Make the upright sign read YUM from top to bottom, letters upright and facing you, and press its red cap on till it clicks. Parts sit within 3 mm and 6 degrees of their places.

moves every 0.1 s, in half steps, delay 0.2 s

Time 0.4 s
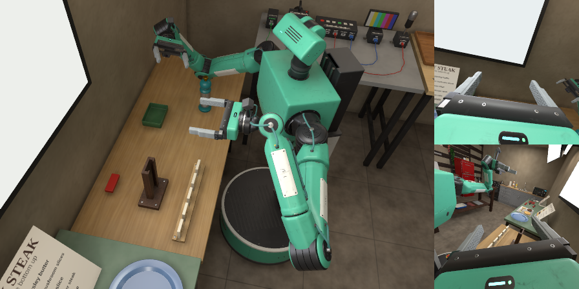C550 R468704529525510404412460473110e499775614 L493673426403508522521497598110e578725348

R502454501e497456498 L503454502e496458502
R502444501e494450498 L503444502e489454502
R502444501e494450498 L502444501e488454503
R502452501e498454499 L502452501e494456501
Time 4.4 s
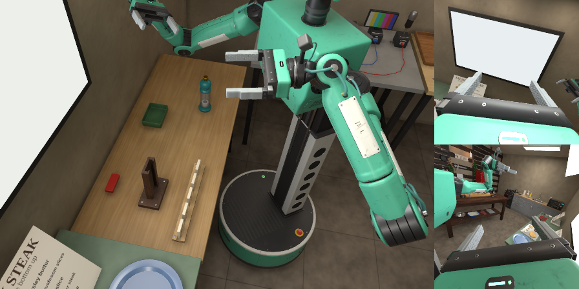C550 R465648485551510414423460450110e472718575 L517616394400508494494497600110e621668342

B509509567
B508508560
B507507551
B505505538
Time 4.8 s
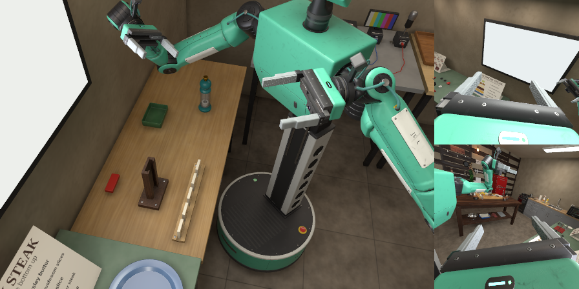C550 R470648454567510426435460435110e458718543 L540616375404507474474497596110e652668345

B503503525
B501501512
hold
hold
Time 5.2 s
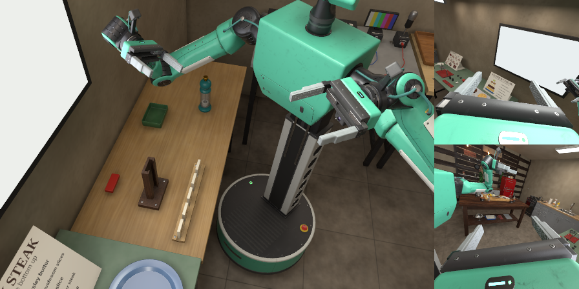C550 R474648441573510432440460430110e455718530 L551616368406507466466496594110e664668348

hold
hold
hold
L503498502
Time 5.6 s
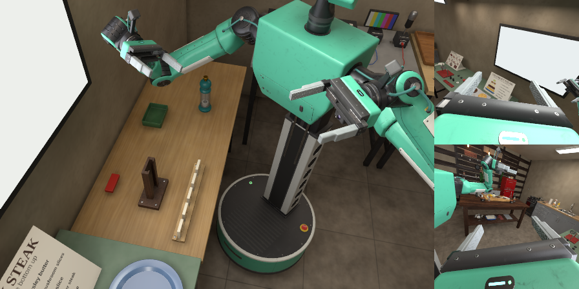C550 R474648442573510432440460430110e455718530 L550616369406508466466497594110e664668348

hold
hold
hold
R497510508502508497500 L484516508500502497460
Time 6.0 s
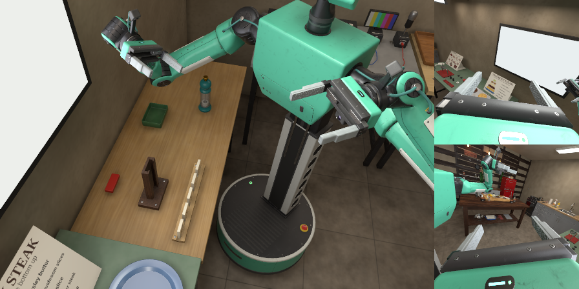C550 R474648442573510432440460430110e455718530 L550616369406507466466497594110e664668348

R490524513508516493500 L463536515501504496460
R481536521513524490500 L445554523499504494460
R478542526515530487500 L432562526500506493479
R477544527514532485500 L428568528500508493500
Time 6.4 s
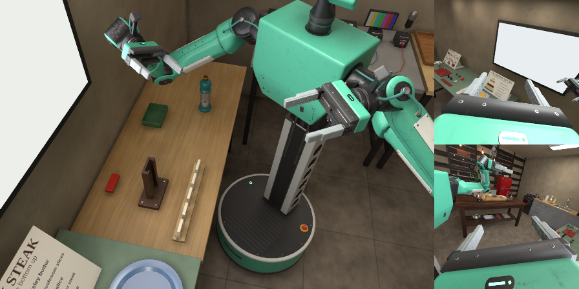C550 R472652444565510425431467435110e457720538 L543623371406510468468498595069e657671345

R479546527514532485500 L431570528499506492500
R481546525515532487500 L434568527499506492500
R481546525515532487500 L432568526502506491500
R478546526515530487500 L435570526502506491500
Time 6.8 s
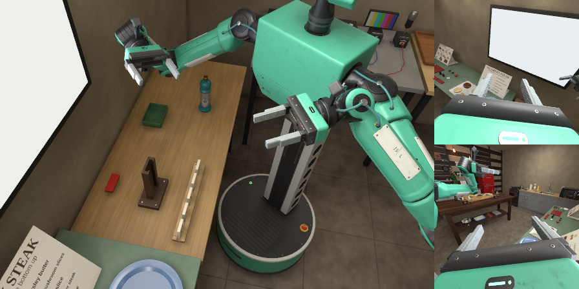C550 R466663449547513413414482451110e464724556 L527638376405516473473500596066e641678343

R477546527515530487500 L435574529500508490500
R478546529515532487500e535502559 L440574532499508492500e438548508
R479548527515532487500 L445574536500508493500
R479548527515532487500 L450578540502508491500
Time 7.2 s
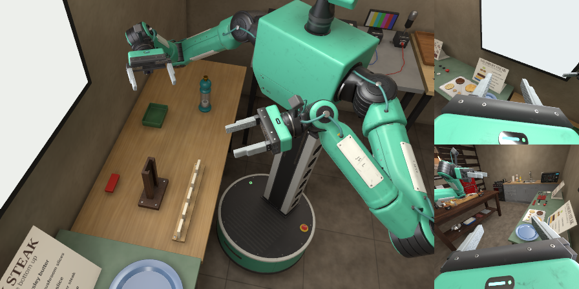C550 R461673455527519406404496471110e471724571 L513654382405522478478501598066e628687343

R479546527515532487500 L457580543500506490500
R479548527515532487500 L465582546499506492500
R481548528515532487500 L471582548499508492500
R480546530515530487500 L477582550502508491500e470550523
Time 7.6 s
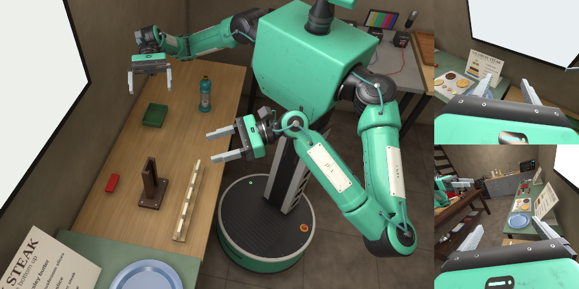C550 R455685461504530405401510499110e479724583 L502674393406529484484502599066e617697346

R480548530517532485500 L483584555502508491500e472554527
R480548530515532487500 L489582557500508490500e477550527
R480548530515532487500 L496582558499506492500
R481548531515532487500 L501582561500506493500
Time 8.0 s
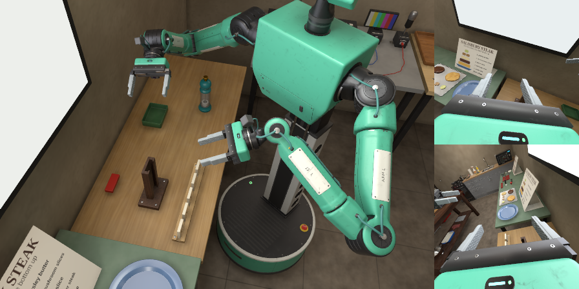C550 R450696468486541410405519523110e486723590 L497693405407536490490503599066e611708352

R481548531515532487500 L505580562500508493500
R481548531517532485500 L508580562502508491500
R483548532517532485500 L510582563502506491500
R482548534515532487500 L507582563499506492500
